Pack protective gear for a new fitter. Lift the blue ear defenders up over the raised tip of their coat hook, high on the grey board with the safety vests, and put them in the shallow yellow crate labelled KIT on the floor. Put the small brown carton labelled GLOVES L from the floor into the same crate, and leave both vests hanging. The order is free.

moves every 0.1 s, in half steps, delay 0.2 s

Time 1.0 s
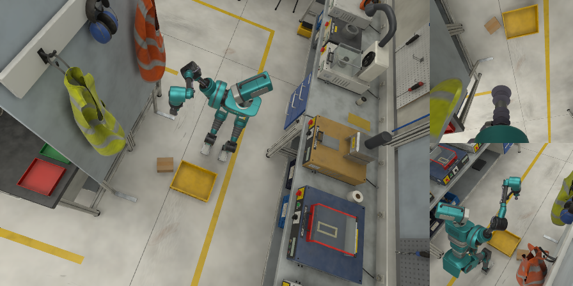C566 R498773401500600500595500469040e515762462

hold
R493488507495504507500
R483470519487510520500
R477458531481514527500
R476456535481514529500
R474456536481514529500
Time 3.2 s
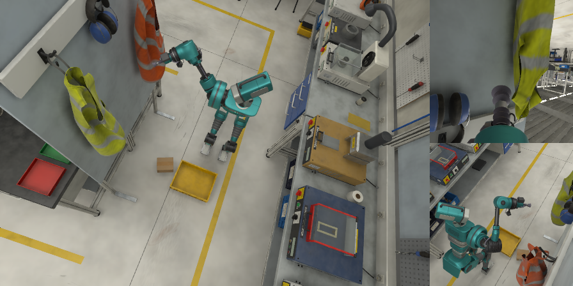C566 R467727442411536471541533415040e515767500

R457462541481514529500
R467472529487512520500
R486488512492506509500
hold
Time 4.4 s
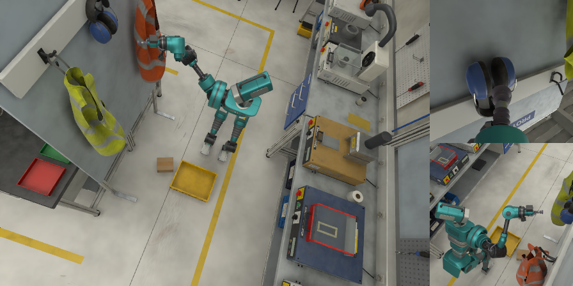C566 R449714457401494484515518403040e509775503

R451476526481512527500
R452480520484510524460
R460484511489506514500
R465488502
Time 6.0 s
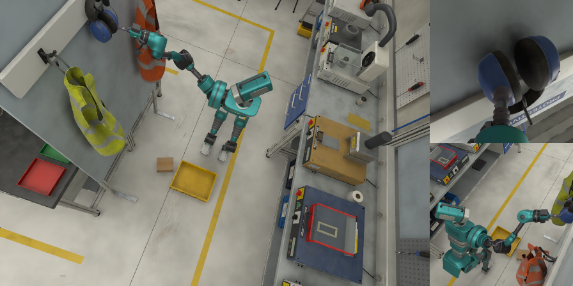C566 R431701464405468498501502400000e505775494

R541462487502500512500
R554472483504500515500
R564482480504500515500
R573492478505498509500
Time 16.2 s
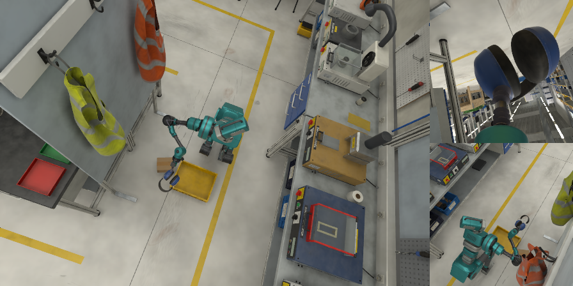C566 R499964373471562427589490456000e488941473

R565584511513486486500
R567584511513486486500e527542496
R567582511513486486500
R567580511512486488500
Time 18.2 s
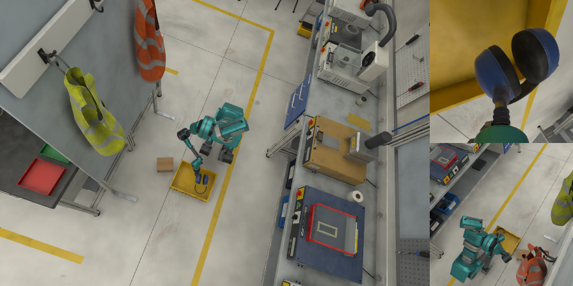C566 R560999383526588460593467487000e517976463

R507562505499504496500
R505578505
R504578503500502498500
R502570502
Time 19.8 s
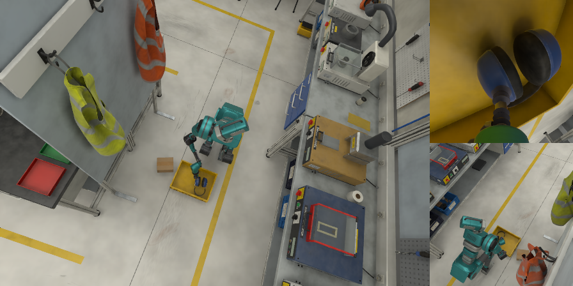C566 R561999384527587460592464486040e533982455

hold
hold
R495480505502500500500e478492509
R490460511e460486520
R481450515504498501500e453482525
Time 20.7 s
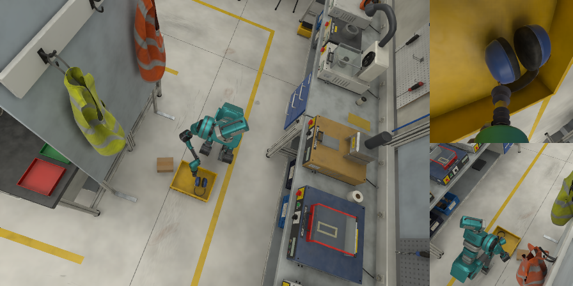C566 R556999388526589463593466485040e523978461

R422458528511500506500
R416468531513500508500
R412478532515500509500
R405486533515502509500
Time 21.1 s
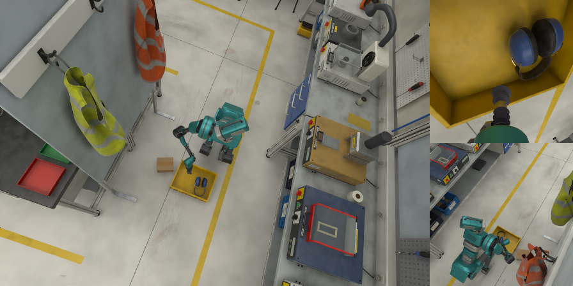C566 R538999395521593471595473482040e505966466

R403492534514502511500
R400498538514502511500
R400504540514502511500
R400508540514502511500
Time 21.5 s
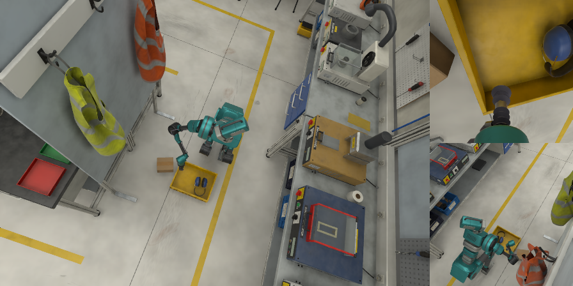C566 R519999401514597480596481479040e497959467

R400512540516502511500e477470490
R402516538515502509500
R404516539513502508500
R410518540512502510500
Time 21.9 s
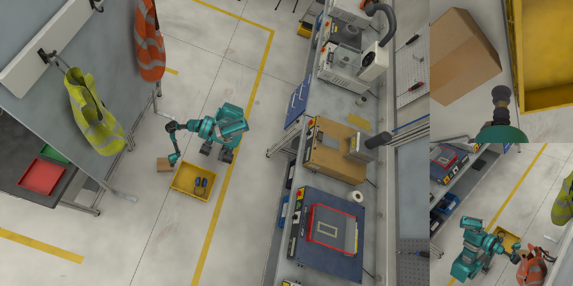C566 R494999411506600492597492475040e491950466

R421520533513502508500
R454512521
R485504508502500502500
R498500502
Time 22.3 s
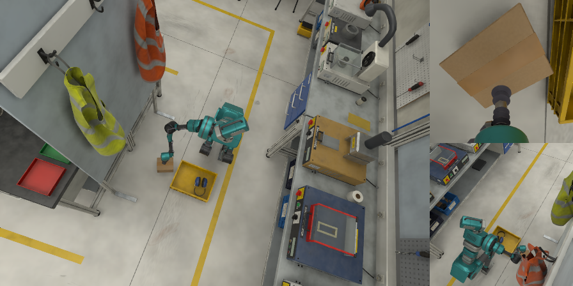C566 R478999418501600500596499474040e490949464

hold
hold
hold
R506536501
R510568500500500502460
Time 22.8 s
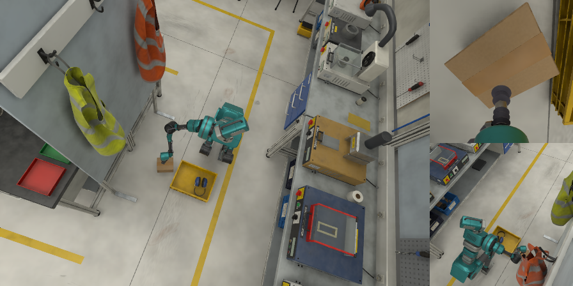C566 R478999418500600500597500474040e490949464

R508562499
R502540500
R500528500
R500522498
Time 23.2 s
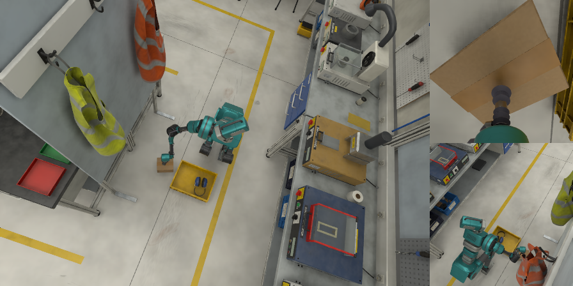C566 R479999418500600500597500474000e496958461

R500514500
R500506500
hold
hold
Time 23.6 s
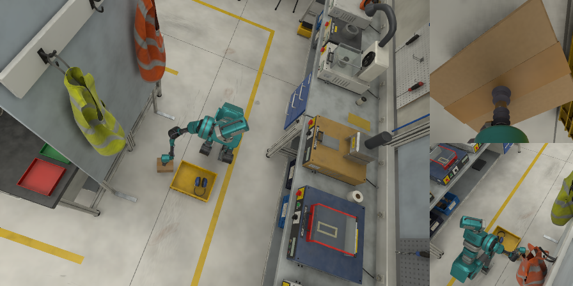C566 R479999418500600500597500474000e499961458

R500480500
R498452500500502498500
R495418495499506496500
R498396489499510496500e448420532
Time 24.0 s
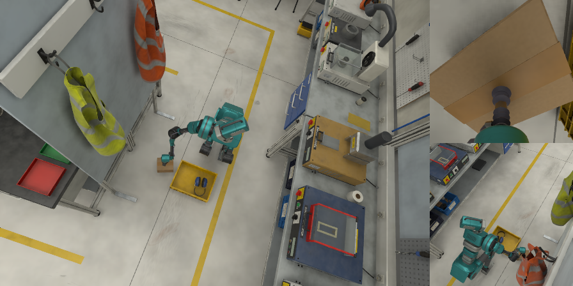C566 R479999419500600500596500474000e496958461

R505388485499510496500e451416524
R516392478499510496500e463424518
R529410470500512498500
R541430462500514500500
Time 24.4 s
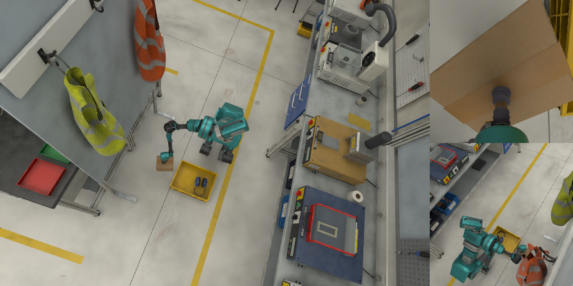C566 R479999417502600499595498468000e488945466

R552452456500514500500
R563470454502514502500
R571486451502514502500
R576496448500514502500
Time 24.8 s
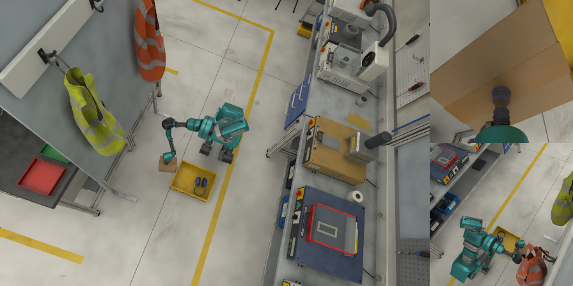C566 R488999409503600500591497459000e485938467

R582506447500516502500
R584512445500516500500
R586518447500514500500e540562454
R586520447498514500500e545558451
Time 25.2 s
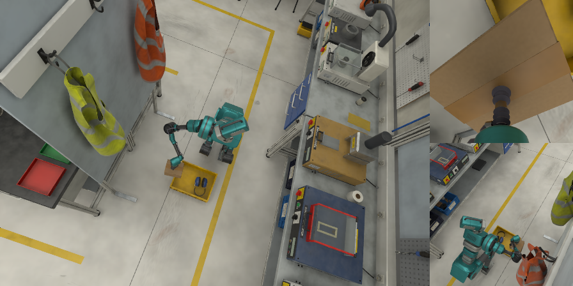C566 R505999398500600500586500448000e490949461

R587520450498514500500e551556450
R578518456500514500500e550550454
R547510473e531528471
R516502490
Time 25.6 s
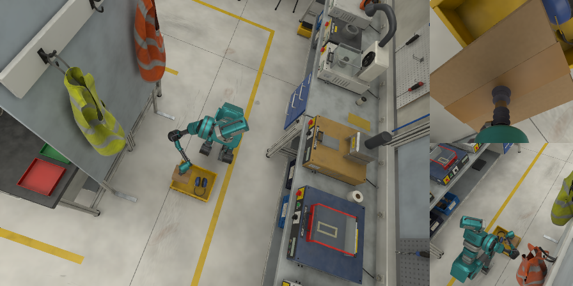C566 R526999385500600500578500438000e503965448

hold
R500498502500500500500
R500500502
R500518500
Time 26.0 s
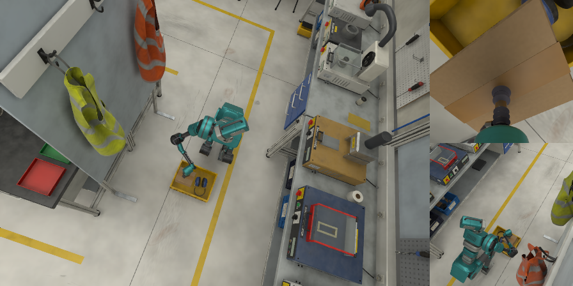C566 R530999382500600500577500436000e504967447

R500538500
R500554502
R500566502
R500572500
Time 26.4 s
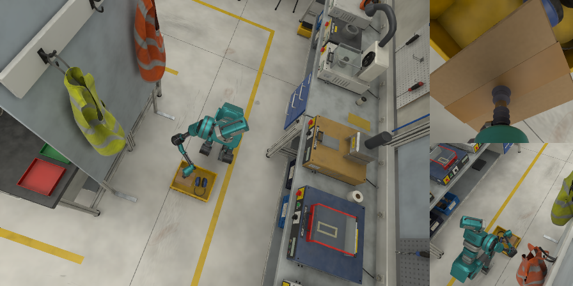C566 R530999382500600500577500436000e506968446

R500572500
R500562502
R500548500
R500530500
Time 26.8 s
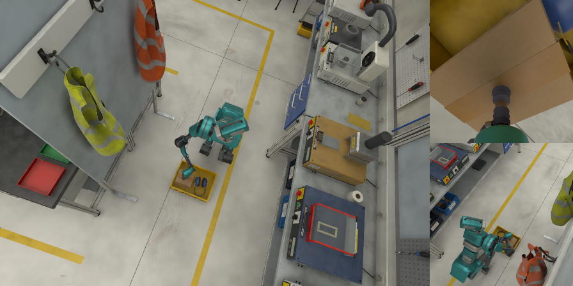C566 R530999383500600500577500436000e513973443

R500516500e506502487
R500506500
R500504500500500500530
hold
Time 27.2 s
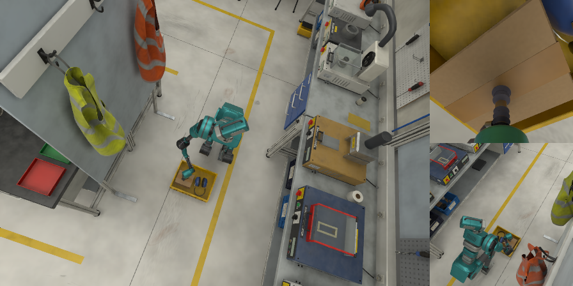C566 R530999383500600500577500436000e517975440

hold
hold
hold
hold
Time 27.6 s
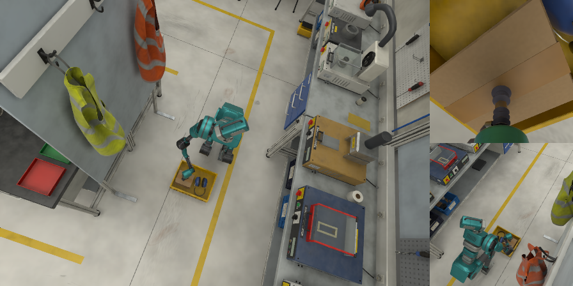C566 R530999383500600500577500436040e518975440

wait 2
R500484500
R500462500
R498438500
R498420500
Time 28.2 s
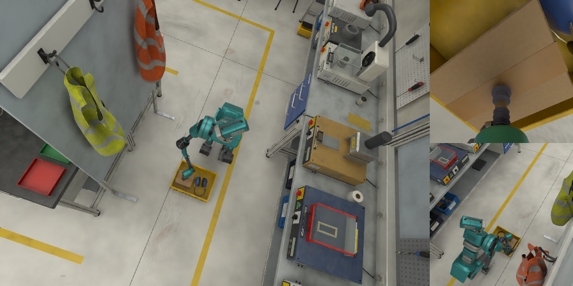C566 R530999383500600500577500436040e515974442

R500414500
R500422500e464476510
R500452500502500500500
hold
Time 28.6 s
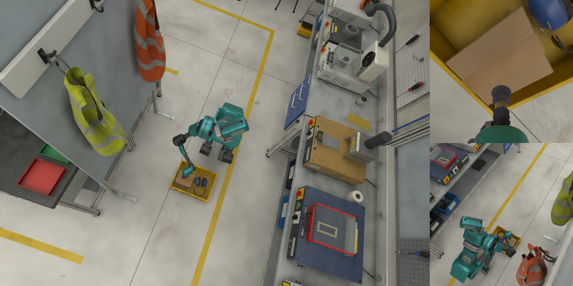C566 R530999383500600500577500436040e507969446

hold
hold
hold
hold
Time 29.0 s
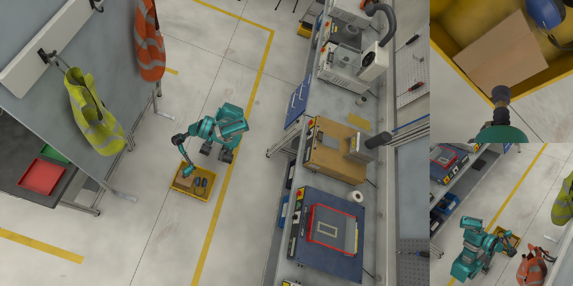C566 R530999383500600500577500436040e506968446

hold
hold
hold
hold
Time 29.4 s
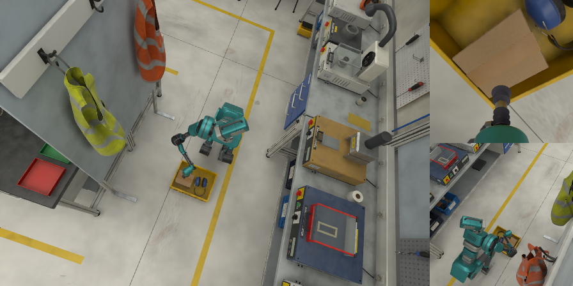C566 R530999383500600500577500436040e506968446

hold
hold
hold
hold
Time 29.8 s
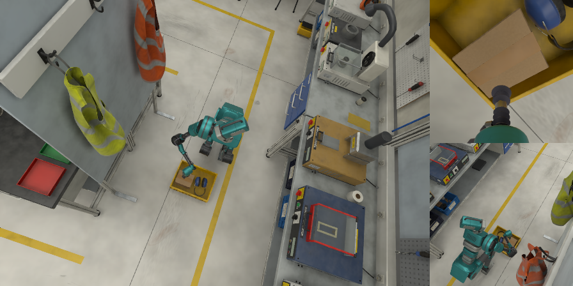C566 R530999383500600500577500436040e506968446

done
